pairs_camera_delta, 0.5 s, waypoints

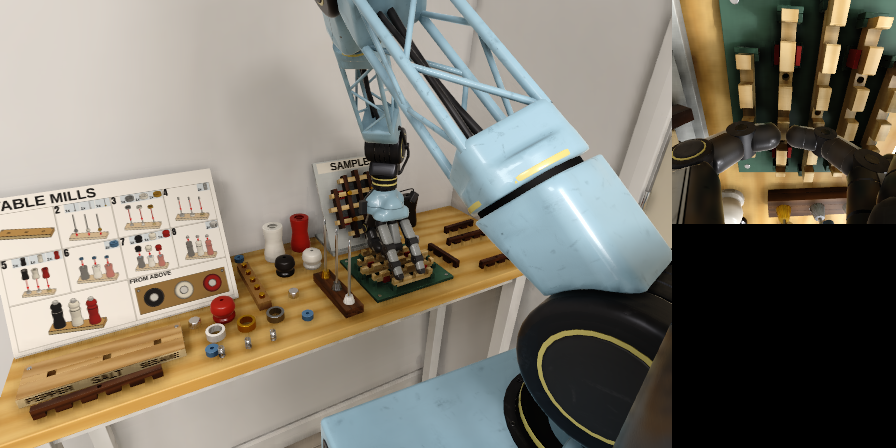R 116 75 998, 1 92 39, 44 35 -83, 4, tips 0 -15 158, 30 118 162, 0 12 160, -30 120 161. Base. Camera 547, -1 -90 -44

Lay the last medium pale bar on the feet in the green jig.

position x=+1 y=+0 z=+1 rotation rx=+0.0 ry=+0.0 rz=-0.1 grip=+2 thumb thumb_x=+0 thumb_y=-2 thumb_z=+0 index index_x=+0 index_y=+0 index_z=+0 middle middle_x=+0 middle_y=+1 middle_z=+0 ring ring_x=+0 ring_y=+2 ring_z=+0 | base forward=+0 left=+0 turn_left=+0.0
